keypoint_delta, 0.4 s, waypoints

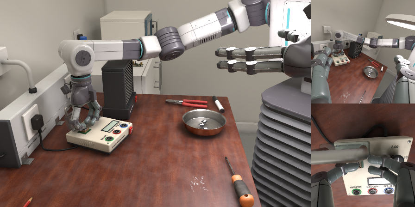R -225 457 815, 0 100 -1, 41 1 91, 17, tips 0 -18 128, 12 16 131, -12 16 131. L 180 124 515, -47 7 88, 86 -20 48, 126, tips 0 75 145, 12 -74 147, -12 -74 147. Camera 508, 0 42 91, 100 1 0

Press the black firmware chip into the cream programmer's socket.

R501516500498500497502500505t500500501i500500500m500500500 L500500500
